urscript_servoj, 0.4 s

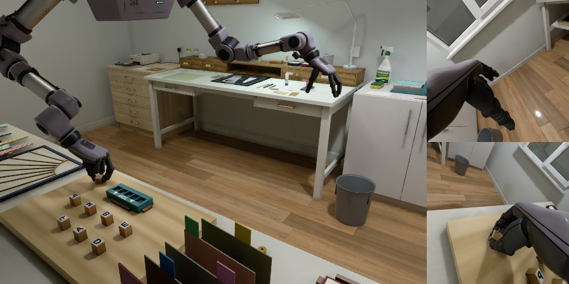R joints -48 38 111 59 -29 -47, 183 -364 47, 1 0 -100, 78 63 0, 18, tips 15 29 124, 22 62 125, 5 62 125, -11 40 59, -27 37 55. L joints 21 21 81 23 -66 -4, 593 425 208, 0 0 -100, -100 0 0, 96, tips 15 12 123, 26 -105 124, 5 -106 125, -16 -106 122, -40 -102 103. Torso joints 708. Base. Camera 1030 -847 530, -57 72 -38, 79 61 -3
servoj([-0.8295, 0.6686, 1.9385, 1.0309, -0.5007, -0.8131]) # right
rq_move(208) # right
set_thumb([0.015, 0.029, 0.124]) # right
set_index([0.022, 0.062, 0.125]) # right
set_middle([0.005, 0.062, 0.125]) # right
set_ring([-0.011, 0.040, 0.059]) # right
set_little([-0.027, 0.037, 0.055]) # right
servoj([0.3735, 0.3741, 1.4147, 0.3950, -1.1539, -0.0619]) # left
rq_move(0) # left
set_thumb([0.015, 0.012, 0.123]) # left
set_index([0.026, -0.105, 0.124]) # left
set_middle([0.005, -0.106, 0.125]) # left
set_ring([-0.016, -0.106, 0.122]) # left
set_little([-0.040, -0.102, 0.103]) # left
set_torso([0.708])
set_base([0.000, 0.000, 0.0000])

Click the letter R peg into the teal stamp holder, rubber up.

servoj([-0.8635, 0.8418, 2.0276, 1.1561, -0.5331, -0.8922]) # right
rq_move(247) # right
set_thumb([0.016, 0.040, 0.122]) # right
set_index([0.021, 0.055, 0.123]) # right
set_middle([0.005, 0.056, 0.123]) # right
set_ring([-0.012, 0.042, 0.056]) # right
set_little([-0.027, 0.038, 0.053]) # right
servoj([0.3750, 0.3736, 1.4136, 0.3946, -1.1539, -0.0622]) # left
